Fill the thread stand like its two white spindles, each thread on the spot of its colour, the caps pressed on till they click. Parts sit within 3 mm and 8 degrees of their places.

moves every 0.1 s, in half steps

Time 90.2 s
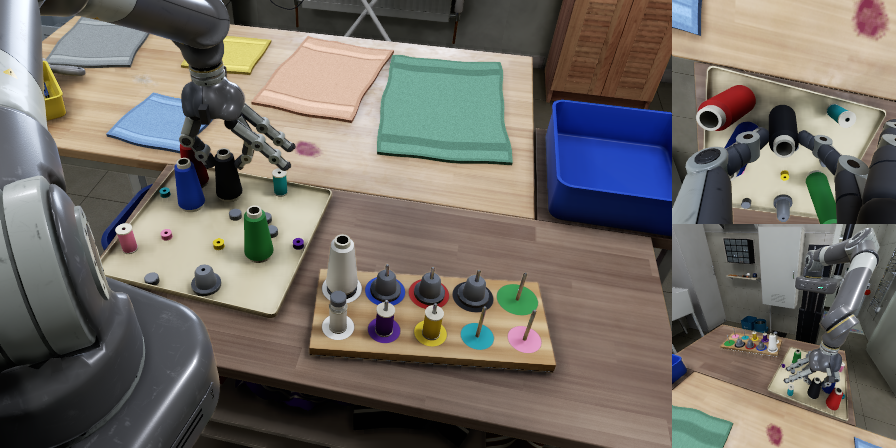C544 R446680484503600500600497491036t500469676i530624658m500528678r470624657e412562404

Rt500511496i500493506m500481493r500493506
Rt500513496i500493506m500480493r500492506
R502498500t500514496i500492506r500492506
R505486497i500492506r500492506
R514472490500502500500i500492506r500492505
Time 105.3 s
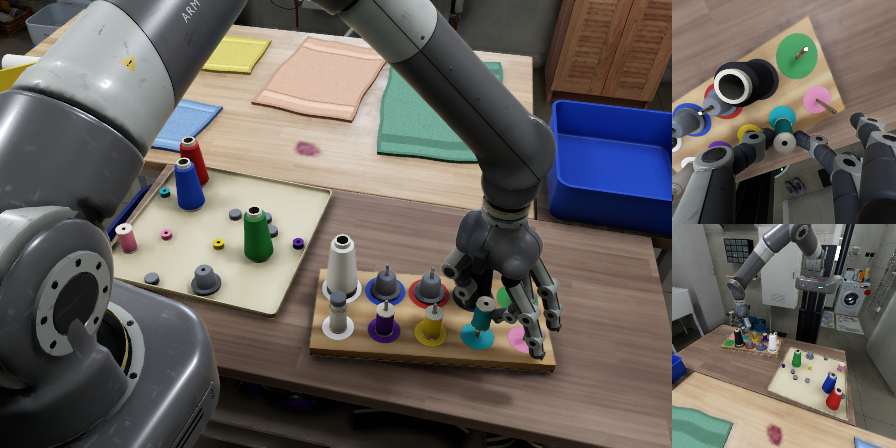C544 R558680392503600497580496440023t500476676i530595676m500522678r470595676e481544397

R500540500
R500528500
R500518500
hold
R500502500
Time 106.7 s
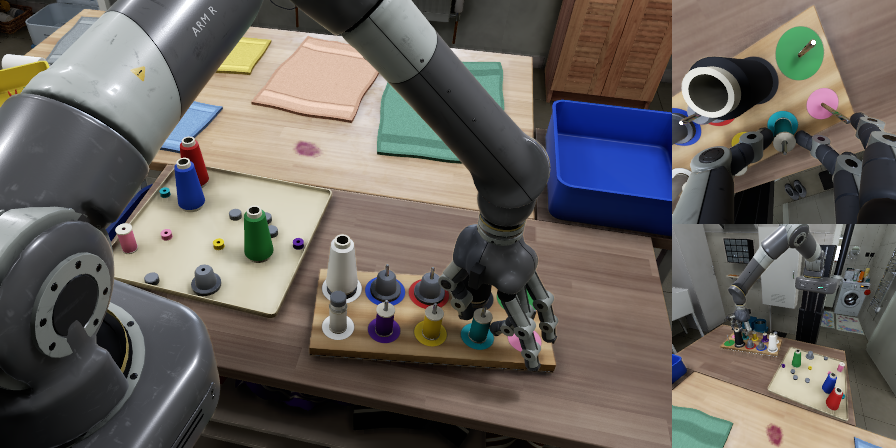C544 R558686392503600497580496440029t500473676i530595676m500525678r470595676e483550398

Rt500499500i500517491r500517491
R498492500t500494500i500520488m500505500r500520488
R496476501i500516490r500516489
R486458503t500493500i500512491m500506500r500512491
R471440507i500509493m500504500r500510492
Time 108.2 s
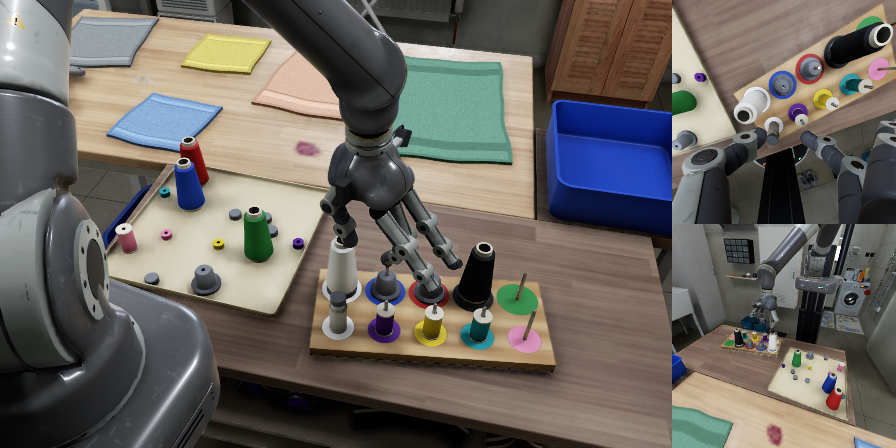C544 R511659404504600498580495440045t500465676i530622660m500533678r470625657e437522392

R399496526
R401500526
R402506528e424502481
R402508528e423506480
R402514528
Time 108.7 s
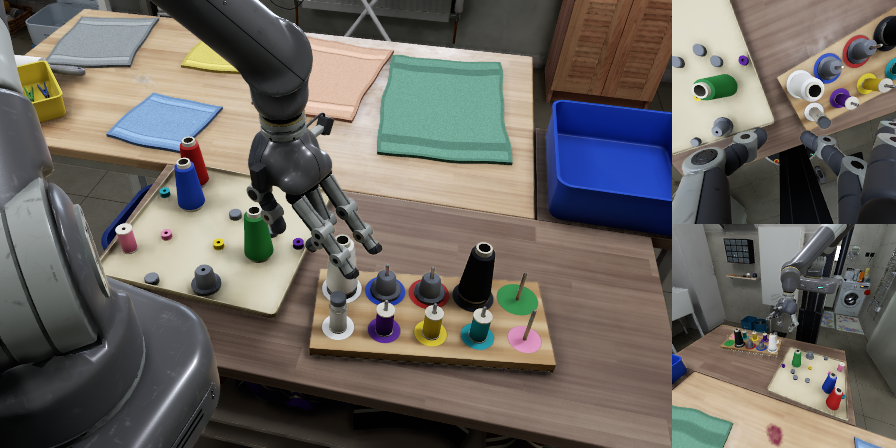C544 R483659412504600497580495440045t500465676i530622659m500533678r470625657e416521386

R401518526
R405524525
R405530525
R409542524
R415552525
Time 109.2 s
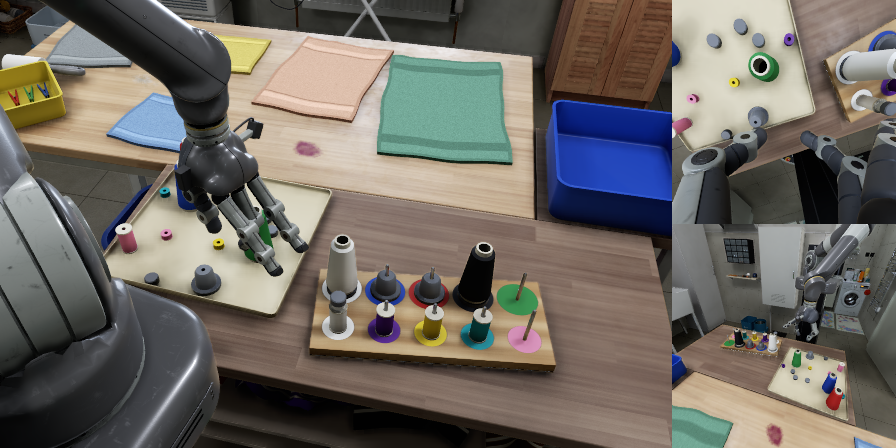C544 R457667419504600497580495440045t500465676i530622659m500533678r470625657e399526381

R430560519e456548505
R450562514
R471556507
R488542503
R498524500
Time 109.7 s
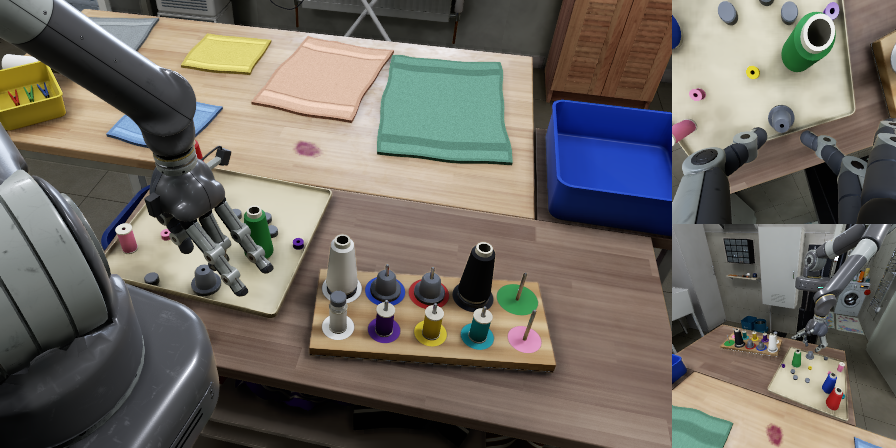C544 R444682422504600497580495440045t500465676i530622659m500533678r470625657e392538384

R500510500
hold
hold
hold
R502508500
R500518500
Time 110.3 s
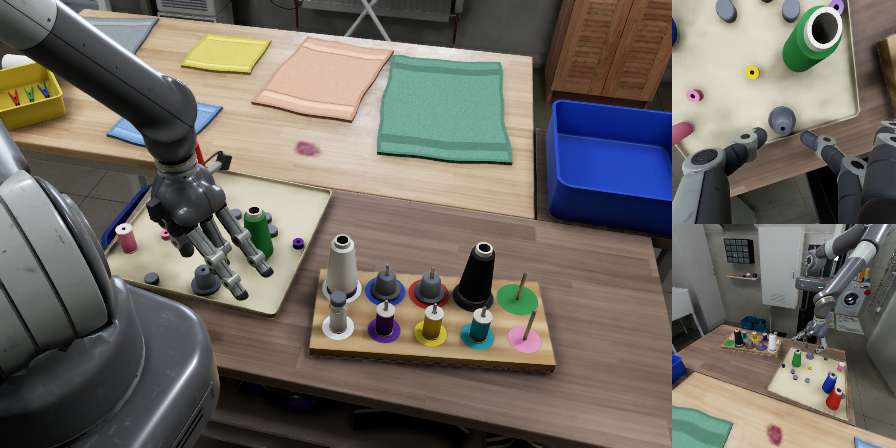C544 R444684422503600497580496440045t500465676i530622659m500533678r470625657e392539385

R500528500
R502534500
R500534500
R500528498t500504500i500503497m500495500
R500518500t500505500
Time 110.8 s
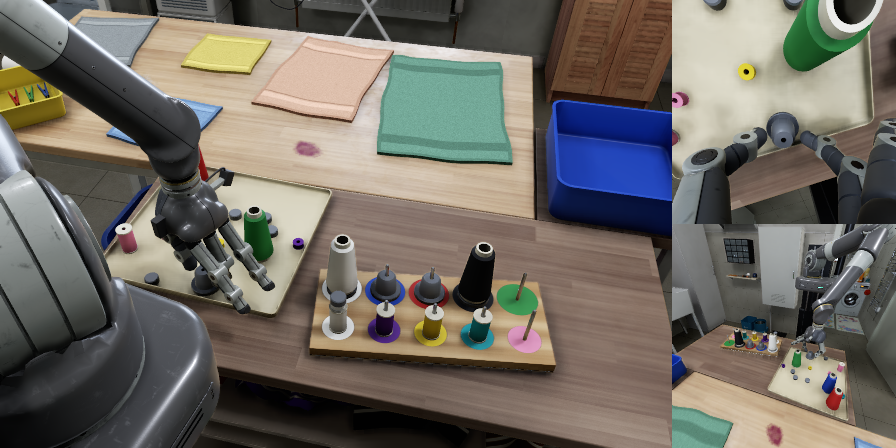C544 R444693422503600497580496440043t500466676i530622660m500532678r470625657e393545389

R500510500t500505500m500495500
Rt500505500i500503497m500495500
Rt500505500m500495500
Rt500505500m500495500
Rt500501500m500498500
Rt500504498i500502498m500492497r500497503
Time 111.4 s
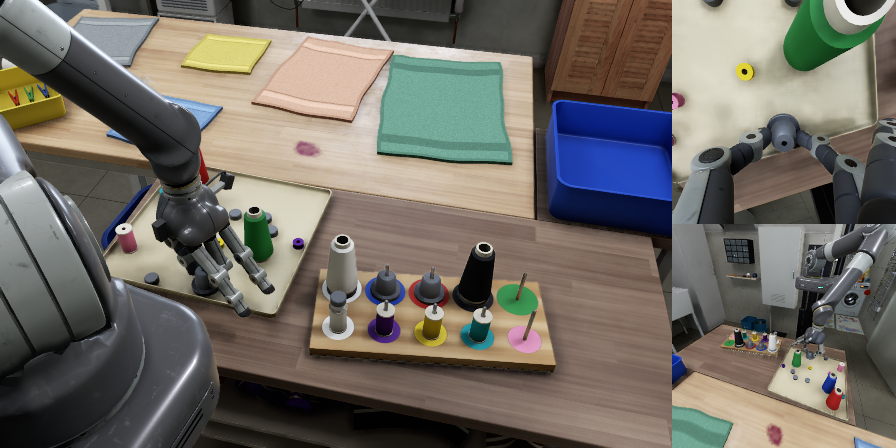C544 R444694422503600497580496440030t500472676i530621661m500525679r470625657e393546389

Rt500509497i500498501m500485495r500493506
Rt500512496i500495504m500482493r500493506
Ri500494505r500492506
R500498500t500512496i500495503m500483494r500492506
R502486500i500496502r500492506
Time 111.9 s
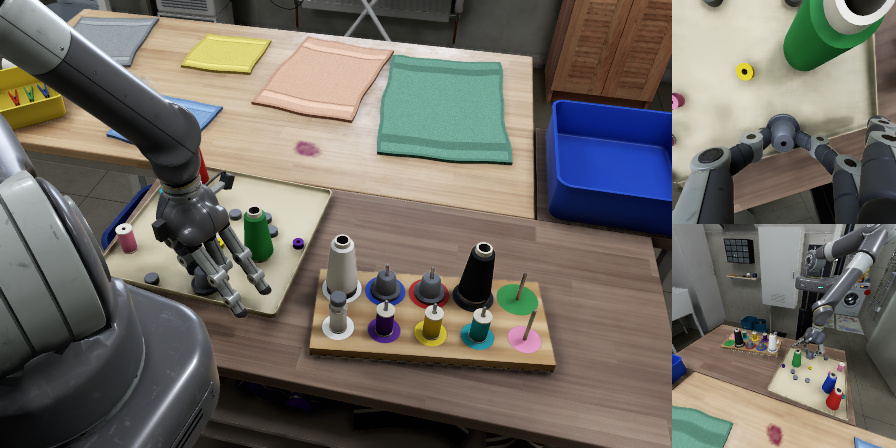C544 R444694422503600497580496440027t500473676i530611668m500523678r470615665e393546389

R504468499i500496502r500492505
R512446497i500492505r500492505
R524428496i500492505r500492505e505450478
R542418496500502500500i500493504r500492505
R558420494
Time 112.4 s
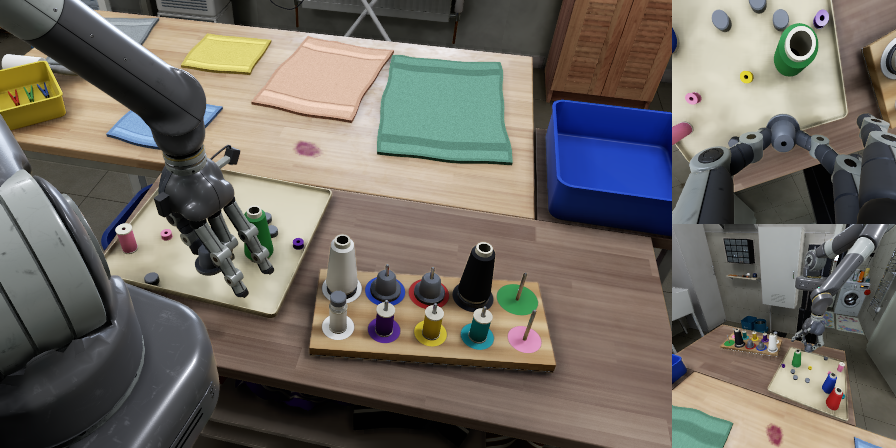C544 R450678421504600498580496440027t500473676i530601674m500523678r470602673e395535385

R573426495500502500500
R583434494500502500500i500498501
R588442491498504500500
R593450492
R595456493
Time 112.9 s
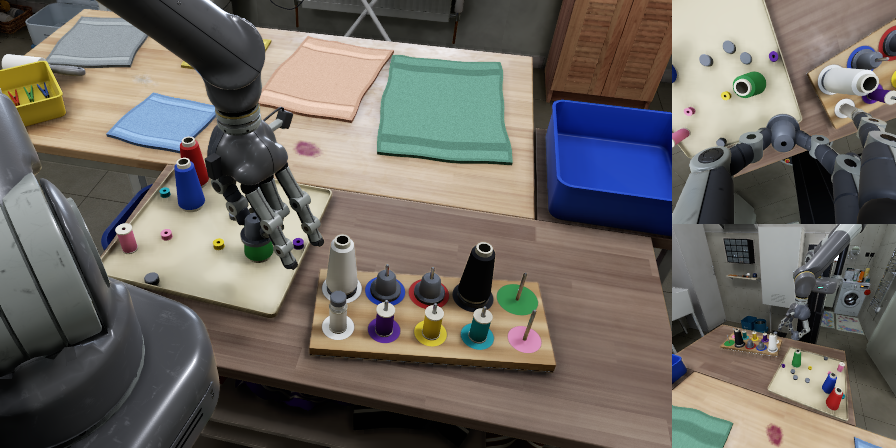C544 R472661419503600498578496438027t500473676i530599675m500523678r470599675e409523385

R597462491500502498500e553490514
R600466490500504498500e554498518
R601470492500504500500
R603476492500504500500
R603480492
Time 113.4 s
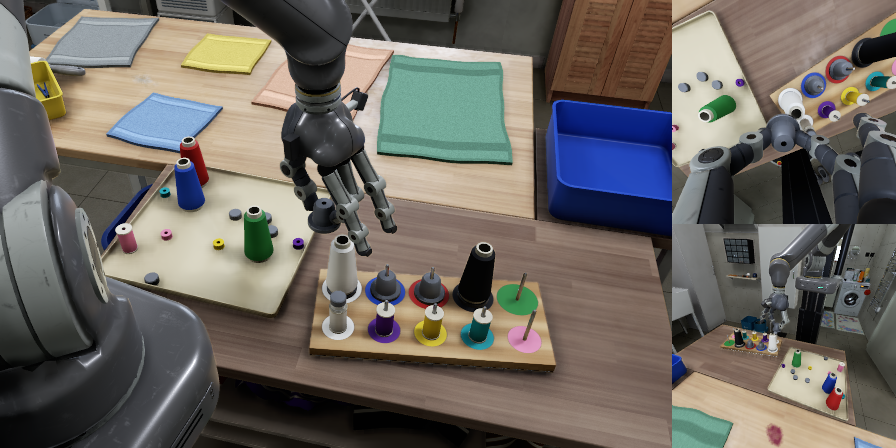C544 R500652417503600497576496435027t500473676i530599675m500523678r470599675e426521390

R603484492500504498500
R603486492
R605490491500504500500
R607496491
R604500489500502500500e576530517
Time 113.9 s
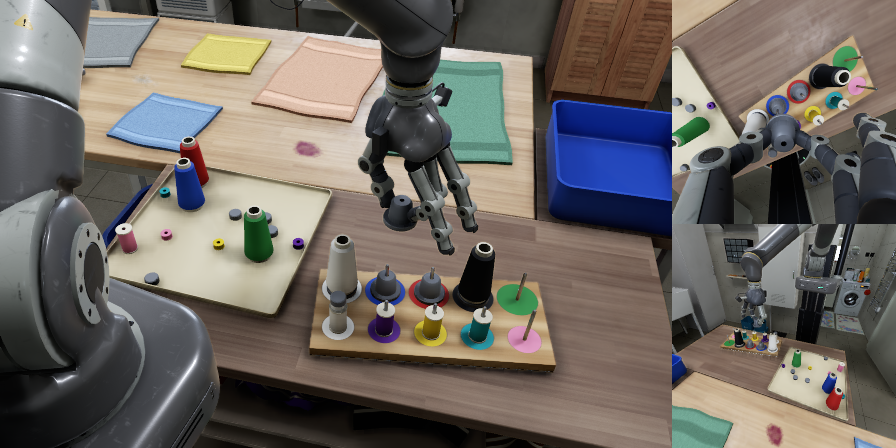C544 R529649415503600497574496433027t500473676i530599675m500523678r470599675e447525395

R602502490501504498500e576534515
R605508491501504498500e579534510
R605514491e584540506
R602522490500504500500
R599528493
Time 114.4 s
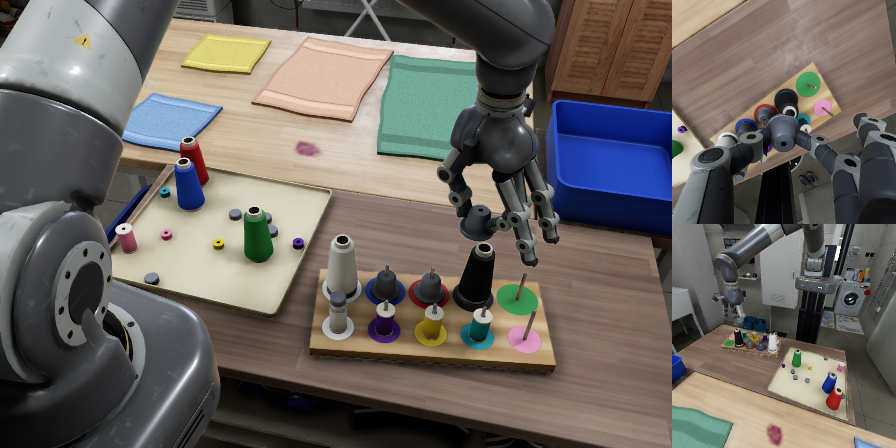C544 R557652412502600496572496431027t500473676i530599675m500523678r470599675e470536398

R593540492501502498500
R584552492501502498500
R563558495501502498500
R538556497501502498500
R516542500
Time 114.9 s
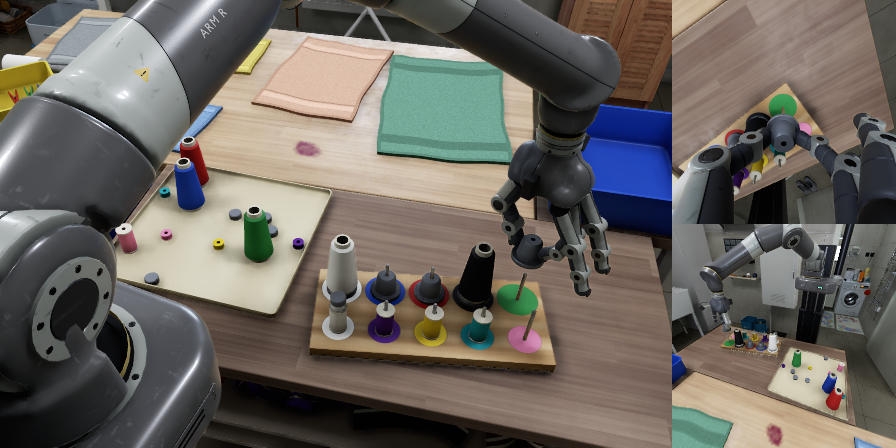C544 R577666410502600496571496430027t500473676i530599675m500523678r470599675e488552396

R504528501
R500514502
hold
hold
hold
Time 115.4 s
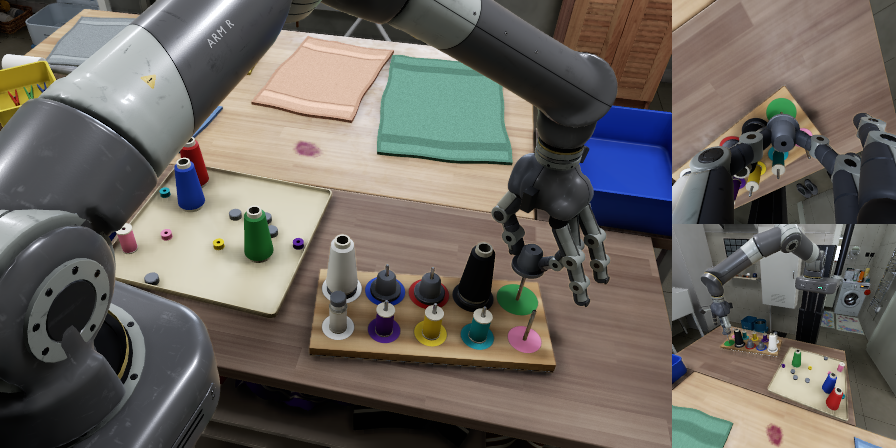C544 R578670411503600497571495430027t500473676i530599675m500523678r470599675e490554397

hold
R500510500
R500518500
R500516500
R500510500
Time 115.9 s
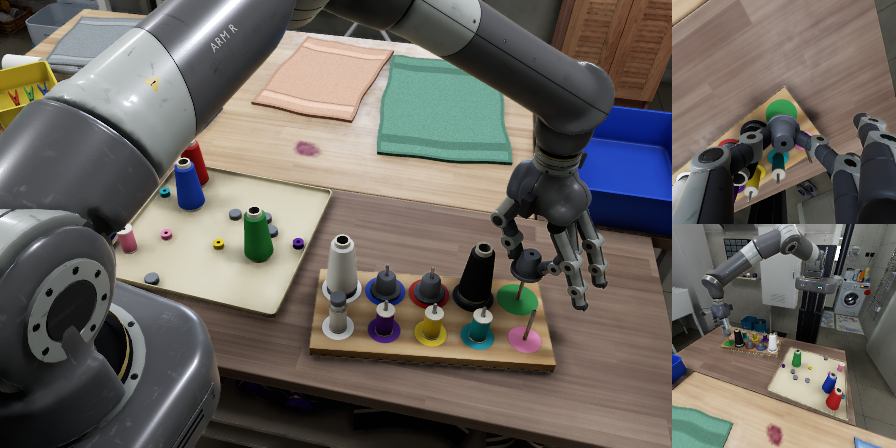C544 R578673411503600497571495430027t500473676i530599675m500523678r470599675e490556397

R498510499
R500514498
R500522500
R500530500
R500540500e505530505
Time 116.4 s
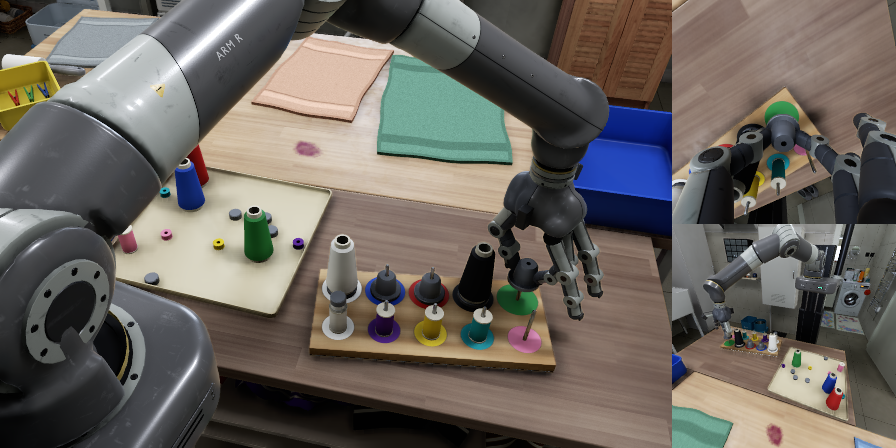C544 R578679411503600497571495430027t500473676i530599675m500523678r470599675e491559397

R500546500e507534504
R500544500e509532502
R500538500
R500526500
R498516500
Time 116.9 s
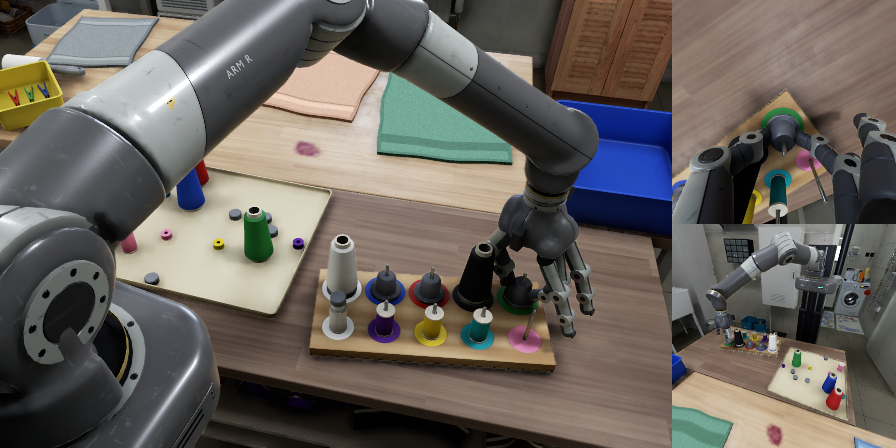C544 R578689411503600497571495430027t500473676i530599675m500523678r470599675e493567397

R498508500
R500502500
hold
hold
Rt500509497i500499500m500487496
Rt500503499m500496499
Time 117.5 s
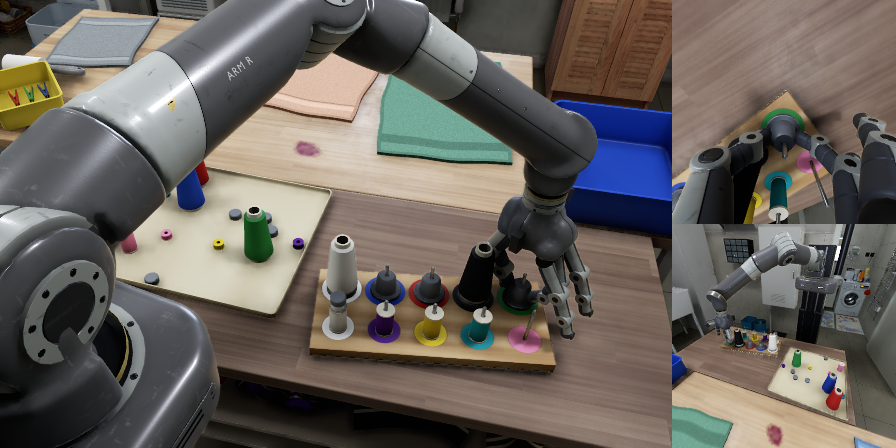C544 R578689411503600497571495430027t500473676i530598675m500524678r470599675e493568397

Rt500499500i500501500m500501500
Rt500498500i500501500m500502500
Rt500497500m500502500
Rt500497500m500502500
hold
Rt500499500i500511494m500502500r500511494
R500498500t500497500i500518488m500504500r500515491
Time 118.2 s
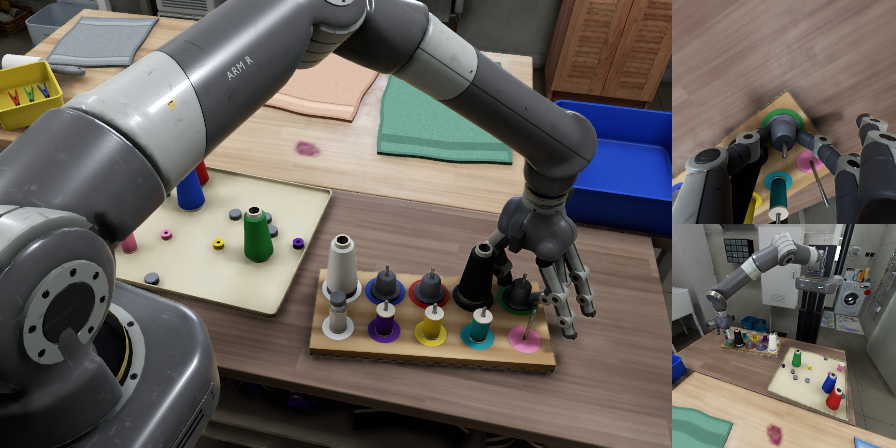C544 R578689411503600497571495430036t500469676i530605672m500528678r470606672e493567397

R500484500t500496500i500517488m500505500r500512492
R500466500i500514489r500507495
R496440501i500510492r500512490
R490422502t500496500m500504500
R475412506t500495500i500503497m500505500
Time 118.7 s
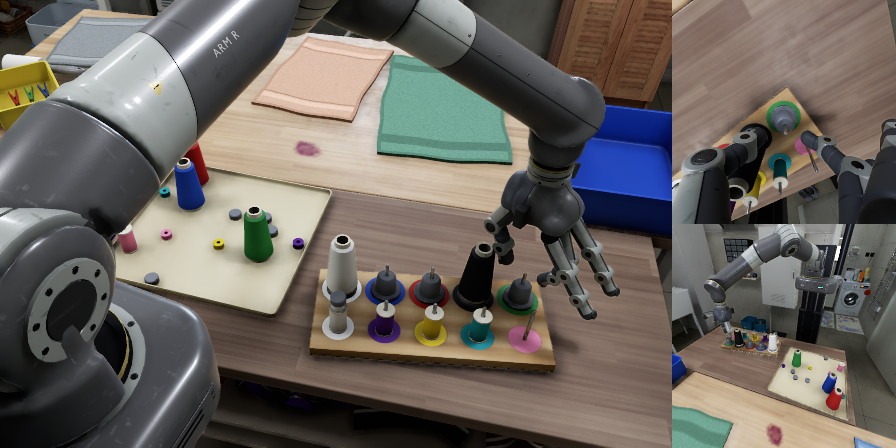C544 R576675411504600497571495429047t500464676i530623658m500534678r470620662e490559397

R455412511t500496500
R436420517i500501499r500505496e434436510
R423434521e426444510
R413450525499500502500e422452509
R408460526
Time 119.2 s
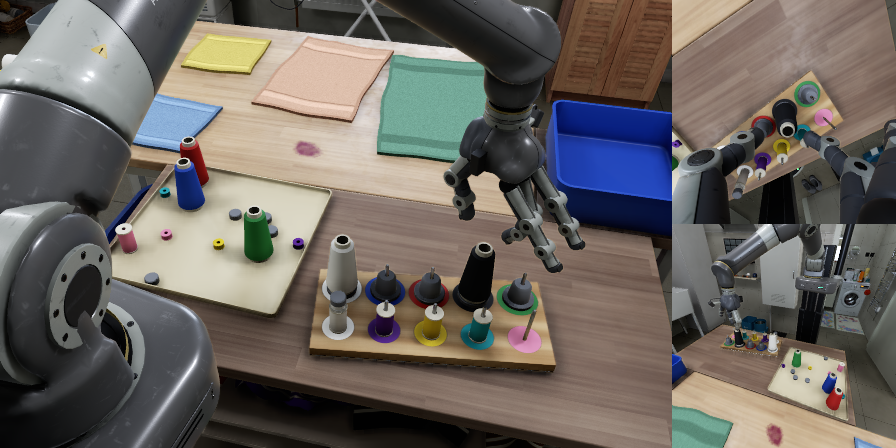C544 R557656416504600498571496429053t500461676i530625657m500537678r470624657e472541399

R402470528
R400478528
R400486528
R398492529
R398498529e420484495
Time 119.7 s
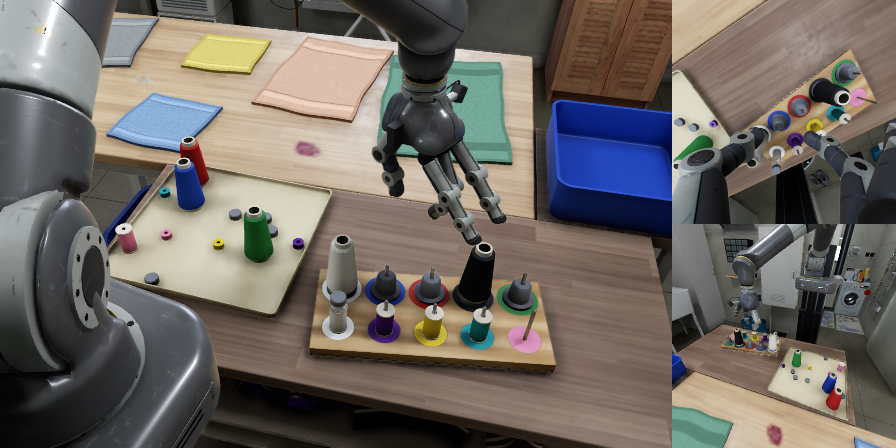C544 R529652424503600497571496429053t500461676i530625657m500537678r470625657e449532399

R399500526e422490494
R399504526500500502500e424492492
R400508528
R400512528
R400514528
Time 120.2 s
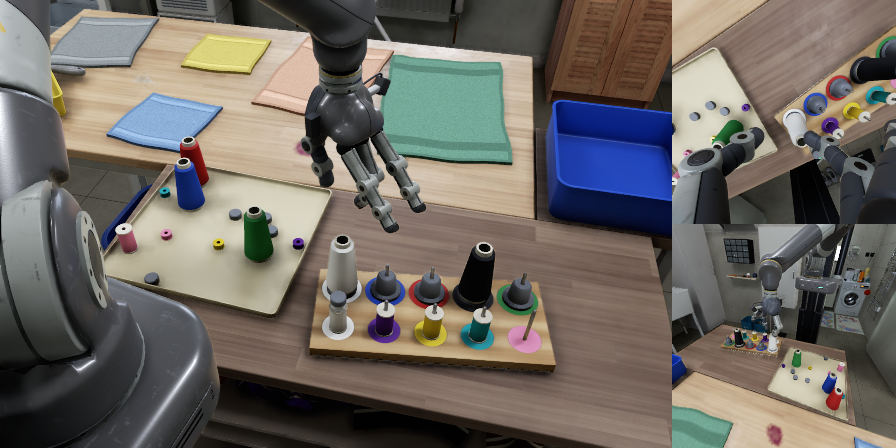C544 R501654431503600498571496429053t500461676i530625657m500537678r470625657e428529396

R400518528
R401520526
R403524525
R406528527e439522488
R417532524e447526492
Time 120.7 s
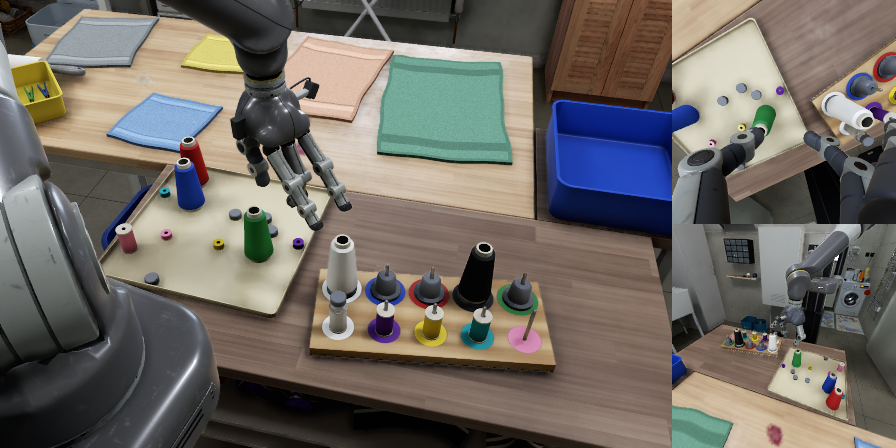C544 R474660439503600497571496429053t500461676i530625657m500537678r470625657e410533392

R430534519e460524495
R455530511e477520499
R477524506e488516503
R491514504
hold
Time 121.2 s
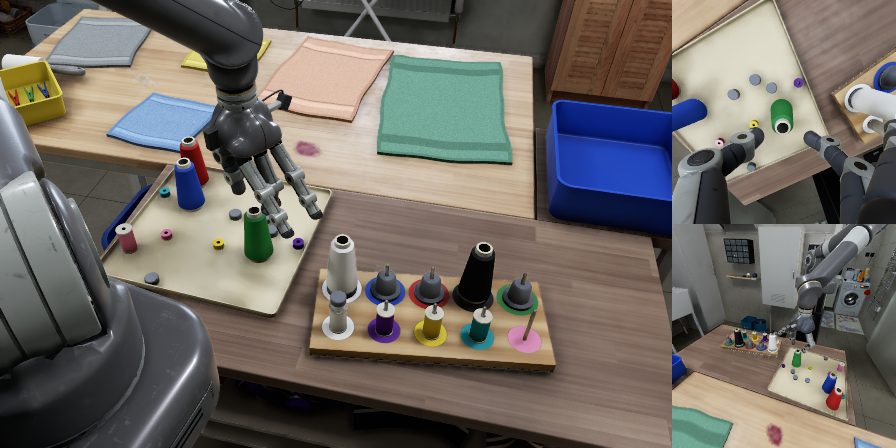C544 R466667441503600497571496429053t500461676i530624657m500537678r470625657e404538392

hold
hold
R502510500
R500524500
R500538500
R502544500
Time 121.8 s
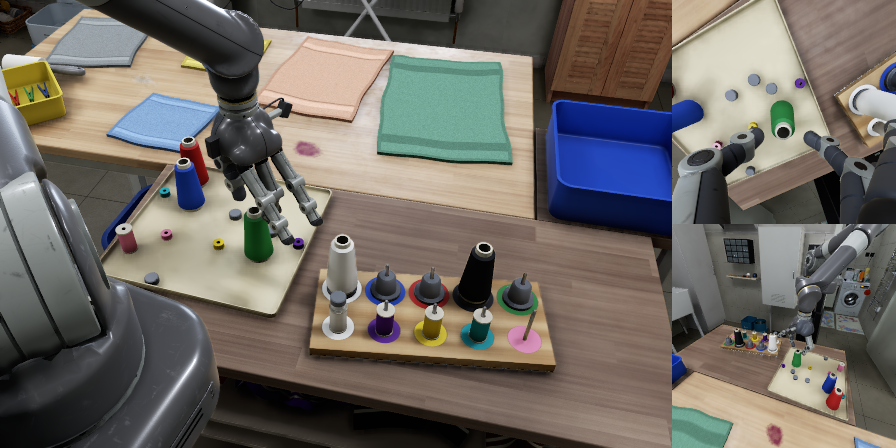C544 R466672441503600497571496429053t500461676i530624657m500537678r470625657e404541394

R502542500
R500536500t500504500m500495500
R500522500t500505500
R500512498t500505500m500494500
Rt500505500m500494500
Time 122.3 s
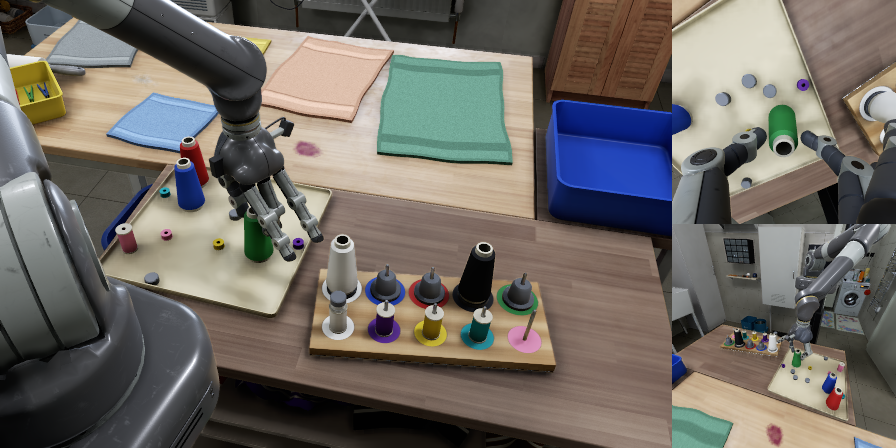C544 R466680441503600497571496429044t500465676i530624657m500532678r470625657e405546396

Rt500505500m500494500
Rt500505500m500494500
R500500500t500505500m500494500
Rt500503499i500499501m500495498r500499501
Rt500507497i500494505m500487495r500496504
Rt500512496i500493506m500480493r500493506
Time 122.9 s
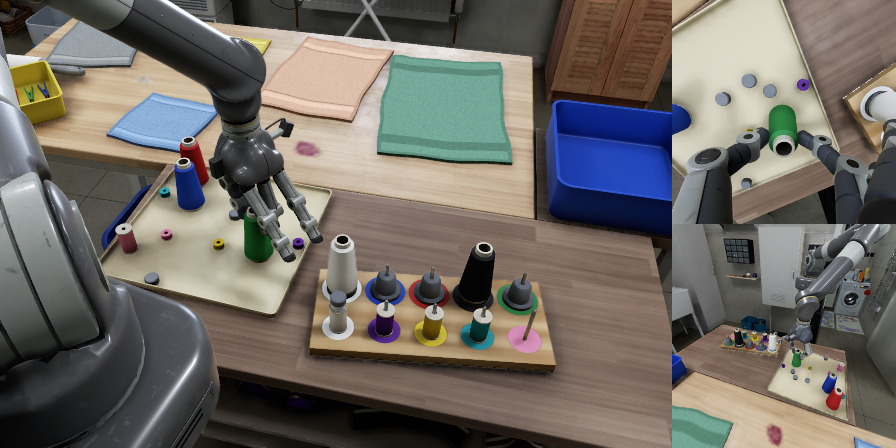C544 R466680441503600497571496429035t500469676i530623658m500527678r470624658e405546396

Rt500513496i500492506m500480493r500491508
R502496500t500514496i500492506m500480493r500491507
R502484500i500492506r500493505
R504470499i500492505r500494504
R510448498i500492505r500495503
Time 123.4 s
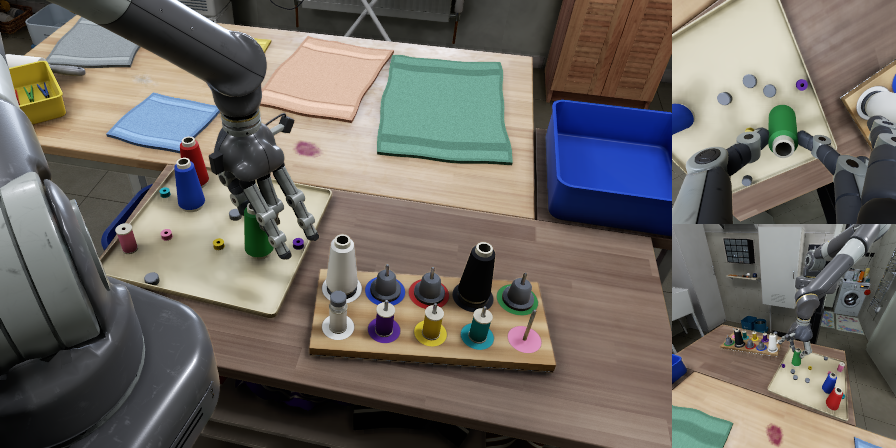C544 R466677441503600498571496429033t500470675i530610668m500526678r470610669e405544395

R517430494i500492505r500495503
R533418490i500492505r500494503e511450479
R550416486i500492504r500494503e521452483
R564422483i500494503r500494503e532454488
R573430480i500495502r500494503e541458492
